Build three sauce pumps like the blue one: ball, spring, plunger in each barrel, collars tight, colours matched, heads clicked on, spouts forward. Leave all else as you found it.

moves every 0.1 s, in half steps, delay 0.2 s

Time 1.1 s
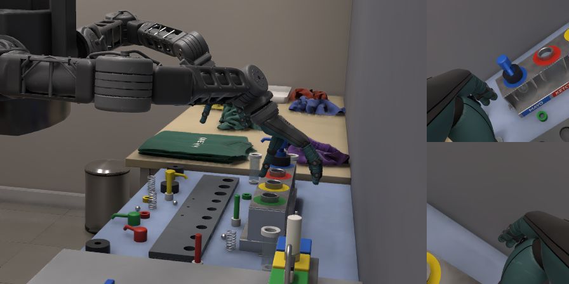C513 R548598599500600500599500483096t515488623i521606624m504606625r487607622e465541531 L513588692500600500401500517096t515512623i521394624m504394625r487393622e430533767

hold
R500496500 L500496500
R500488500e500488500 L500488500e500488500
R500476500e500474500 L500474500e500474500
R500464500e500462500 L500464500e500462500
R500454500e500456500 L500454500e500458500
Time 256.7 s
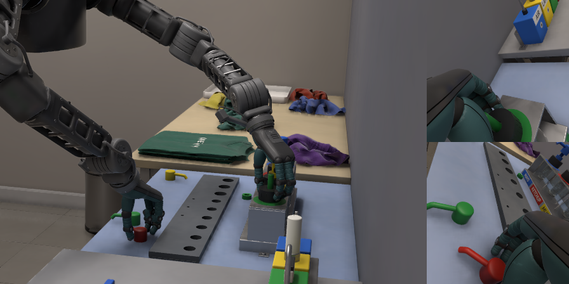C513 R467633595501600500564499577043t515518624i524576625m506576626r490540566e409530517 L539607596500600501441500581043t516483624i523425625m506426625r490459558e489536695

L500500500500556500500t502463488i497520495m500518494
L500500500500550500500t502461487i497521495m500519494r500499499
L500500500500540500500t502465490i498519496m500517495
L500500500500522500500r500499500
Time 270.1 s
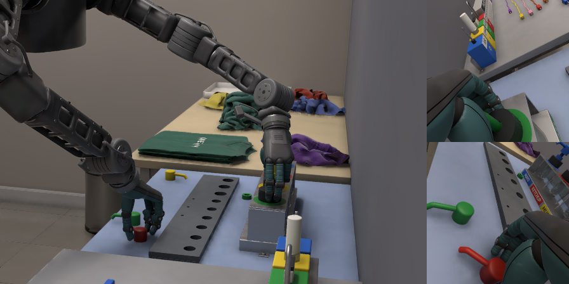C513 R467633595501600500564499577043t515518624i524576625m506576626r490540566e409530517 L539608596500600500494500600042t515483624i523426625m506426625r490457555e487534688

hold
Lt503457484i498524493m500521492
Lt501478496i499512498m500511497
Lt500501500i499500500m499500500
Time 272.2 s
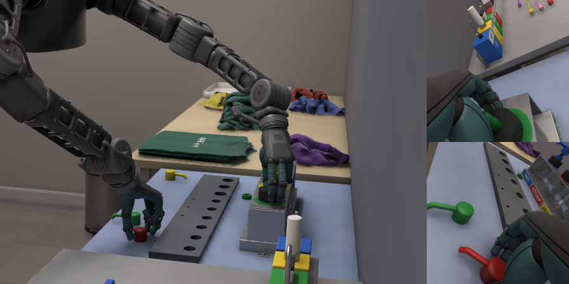C513 R467633595501600500564499577043t515518624i524576625m506576626r490540566e409530517 L539608596500600501477499597060t515491624i523416626m506416625r490460566e489534692

L502500498500432500500
L502500500500424500500
L502498500500420498500
L500500500500420498500e487498457
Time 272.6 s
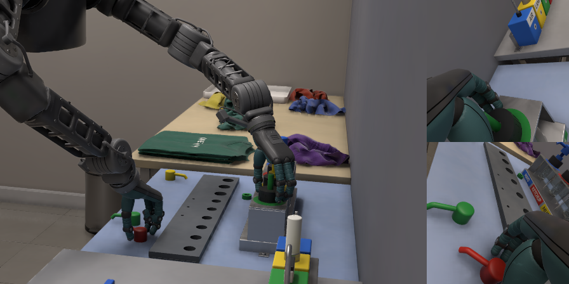C513 R467633595501600500564499577043t515518624i524576625m506576626r490540566e409530517 L539608596500600501435499576060t515491624i523416626m506416626r490460566e487539695

L500500500500430498500
L502498500500448498500
L500500500500470500500
hold
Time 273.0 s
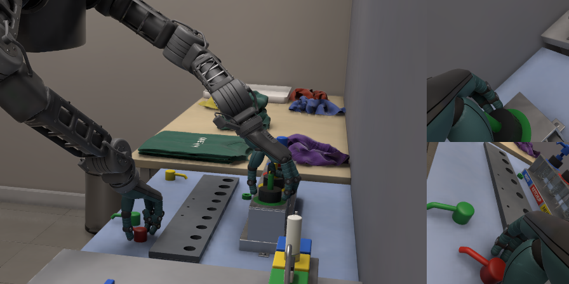C513 R467633594501600500564499577043t515518624i524576625m506576626r490540566e409530517 L539607596501600500403501526060t515491624i523416626m506416625r490460566e483540686

L500500500500498500500
L500500500
Lt500497500i500501500m500503500
Lt500495500i500504500m500505500
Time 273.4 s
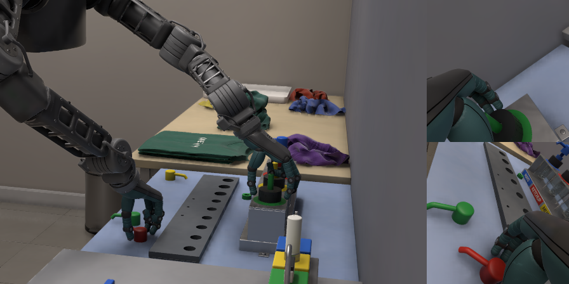C513 R467633595501600500564499577043t515518624i524576625m506576626r490540566e409530517 L539607596501600500402501517060t515491624i523416626m506416626r490460566e483540684

Lt500495500m500505500
Lt500495500i500504500m500505500
Lt500496500i500505500m500505500
Lt500501500i500505500m500505500
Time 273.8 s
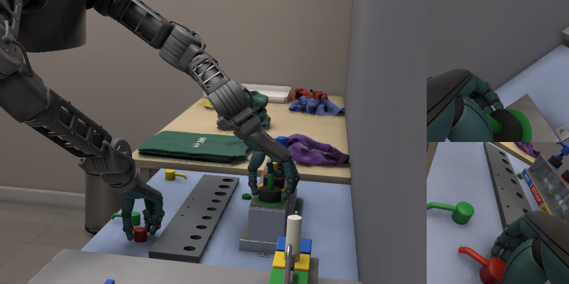C513 R467633595501600500564499577043t515518624i524576625m506576626r490540566e409530517 L539607596501600500402501517050t515486624i523420626m506422626r490460566e483540684

L500500500i500506500m500502500
L500500500500502500500i500506500m500500499
L498502500500506500500t500489499i500506499m500506498
L498502500500516500500t502471495i499513497m500514496r500500497
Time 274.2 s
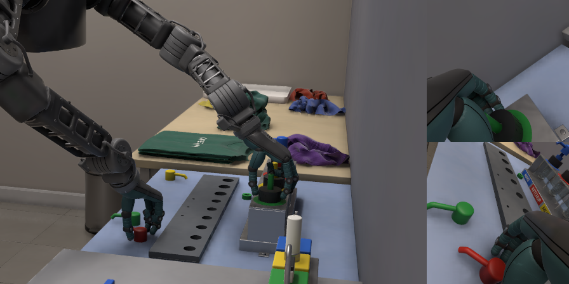C513 R467633595501600500564499577043t515518624i524576625m506576626r490540566e409530517 L539607596501600500402501518047t515487624i524425626m506424626r490460566e483540685

L498500500500526500500t504457487i498521494m500521493
L498500500500542502500t504456484i498523493m500521492r500500497
L500500500500560502500t504455483i497525492m499523491r500500497e519490539
L500500500500570500500t504456484m499523492
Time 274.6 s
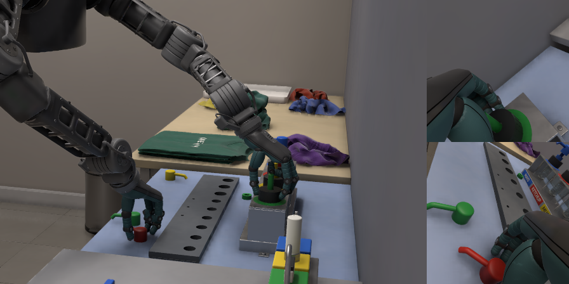C513 R467633595501600500564499577043t515518624i524576625m506576626r490540566e409530517 L539607596501600500405501532042t516483624i524426626m506426625r490460563e484540687

L498502500500574500500t503464489i497521495m500520494r500499497
L498502500500572500500t502462487i498521494r500499497e515484517
L498502500500570500500t503458485i497524493m500522492e516472503
L498502502500566500500t504455483i497525492m500523491r500499497e513472491
